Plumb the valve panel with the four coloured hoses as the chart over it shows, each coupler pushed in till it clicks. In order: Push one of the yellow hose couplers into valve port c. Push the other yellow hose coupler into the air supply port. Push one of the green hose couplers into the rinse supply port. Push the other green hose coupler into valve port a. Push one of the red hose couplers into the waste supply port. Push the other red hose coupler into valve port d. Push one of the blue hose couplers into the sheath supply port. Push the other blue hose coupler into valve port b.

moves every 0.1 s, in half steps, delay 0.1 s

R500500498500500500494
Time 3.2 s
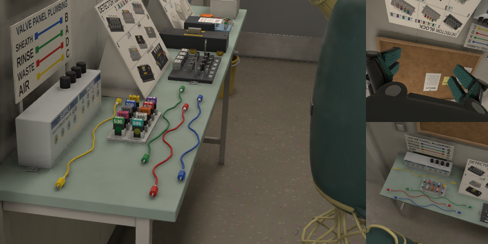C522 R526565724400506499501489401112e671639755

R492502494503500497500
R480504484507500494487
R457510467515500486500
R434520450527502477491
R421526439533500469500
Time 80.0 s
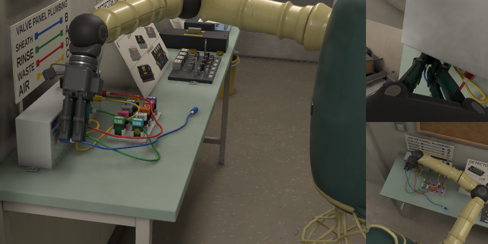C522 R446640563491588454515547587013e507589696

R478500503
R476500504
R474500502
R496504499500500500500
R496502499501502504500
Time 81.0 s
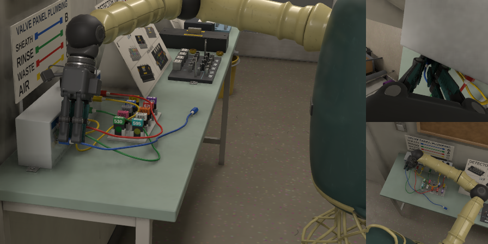C522 R446640562492589454515546587013e507589695

R501494506500504506500
R506492507498504509500
R510490506
R511492503
R514500497
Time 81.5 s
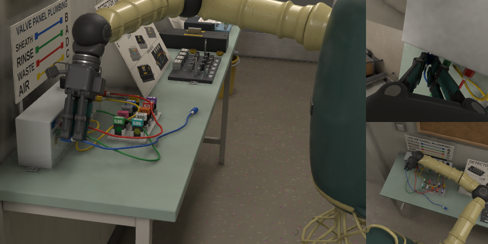C522 R447639563488588454515548587013e508588698

R514502497
hold
hold
hold
hold
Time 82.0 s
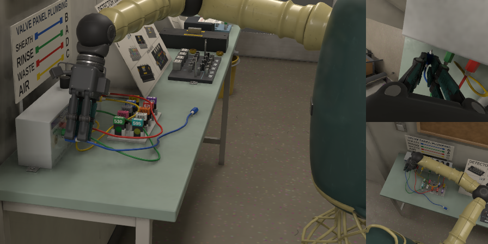C522 R449639563488588454515548587013e508587698

hold
hold
R497502497501498496500
R493502496500496490500
R489502497498496490500
R491502498
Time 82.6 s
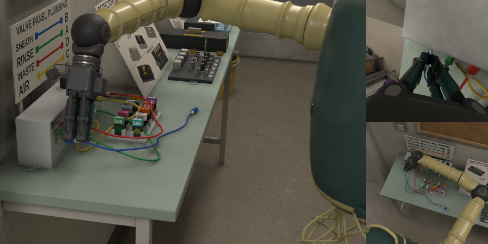C522 R448639562493588453515547587013e507589697

R496500499
R494500500500500500500
R490500500
R488500501
R490498500
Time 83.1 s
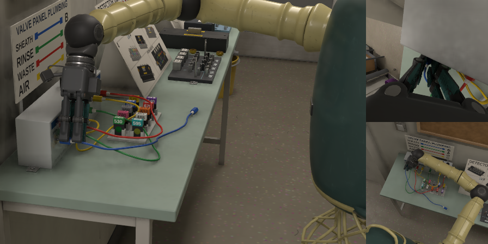C522 R446640562495588453515548587013e507590696

R488498501
R484498502
R482498502
R482498502
R482500502
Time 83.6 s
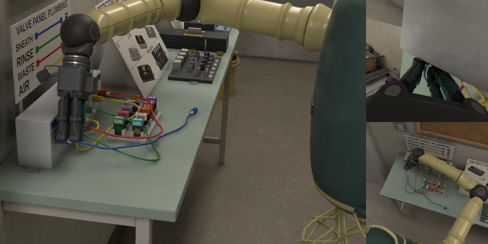C522 R444640563496588453515547587013e506591695

R484500502
hold
hold
R494498501
R500498500
R504498499
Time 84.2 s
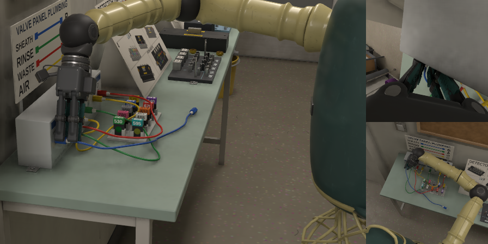C522 R444640563495588453515547587013e506591695

R506498499
hold
hold
R504498499500498500511
R502498500
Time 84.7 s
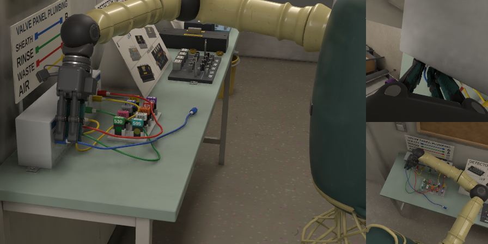C522 R444640563494588453515548587013e506590695

hold
hold
hold
hold
hold
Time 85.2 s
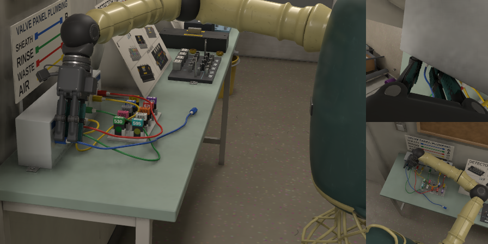C522 R444640563494588453515548587024e506590695

R503486505
R513470511500504500500
R537452517499514504500
R564444523495526512509
R583456543489538515500
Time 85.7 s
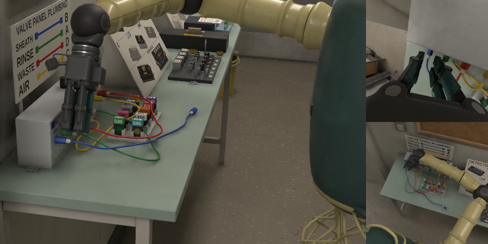C522 R449633566489587453520549585024e509586699

R591478566485548516500e572470606
R586496581481552515500e579494610
R581502585479552514500e582506607
R579504585475554506500e581520595
R577502586475556500500e578532588
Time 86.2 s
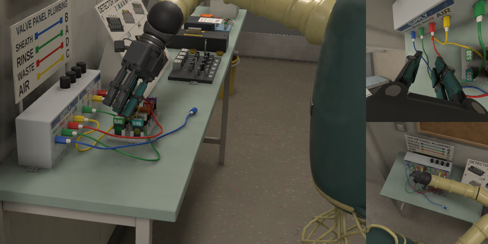C522 R473628585455575452545566560033e528579726

R574502589479554491500e572534573
R571500587481554482500
R568500584487552472500
R564500581492550467500
R559500578499550461500e542480527
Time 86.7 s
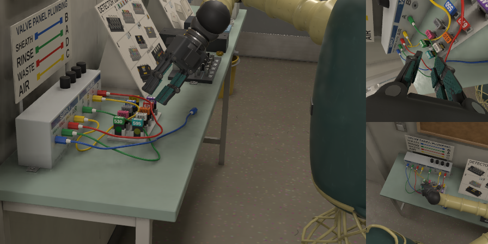C522 R493628608444575465575564518033e548585745

R556502577504548458500e533476518
R554508575510546456500e526472514
R552516576512546458500e520478507
R548534575517544459500e512490505
R542552570519542462500e500504502
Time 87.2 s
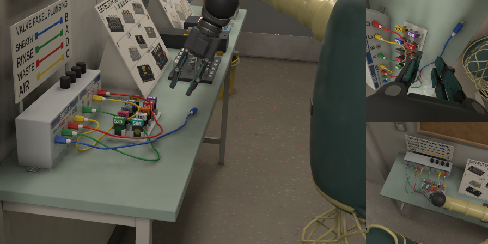C522 R508631629464593489592534482033e559580751

R531560556517536469500e493510496
R521560542515528476500e491512498
R513546528511516485500e494512500
R508528516
R504512507
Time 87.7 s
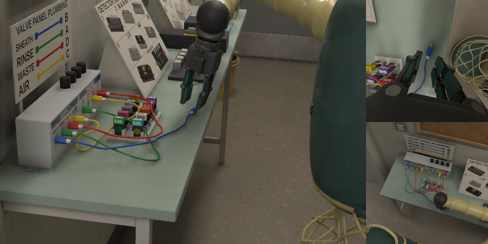C522 R515645641484598507591518462033e560583752

hold
R500500498
hold
R500502500
R496512501
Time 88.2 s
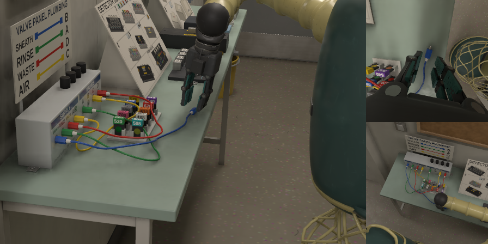C522 R515646642484598507591518462033e560583753

R493522504500500498494
R493524504
R497522503500500500493
R498516500
R498512499500500500497
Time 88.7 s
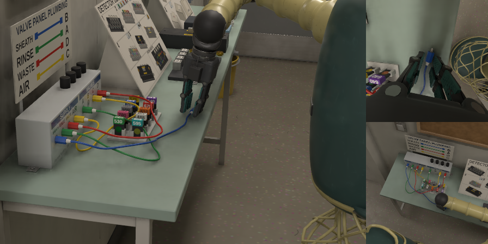C522 R514652643485599507591517462024e560586753

R498510499
R500506500
hold
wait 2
R500502500500500500479
hold
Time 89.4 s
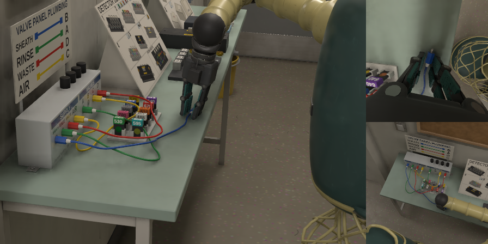C522 R513653643485599507591517462021e560587753

hold
hold
hold
hold
hold
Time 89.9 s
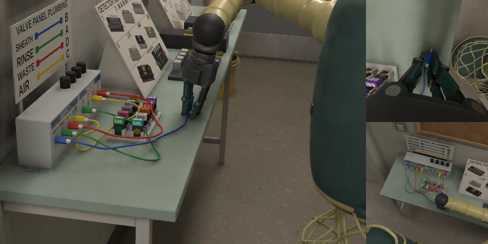C522 R513654643485599506591517462013e560587753

hold
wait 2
R495486497
R488468495500496500500
R484440492495480505500e513480503
R478416487492464510500e526478512
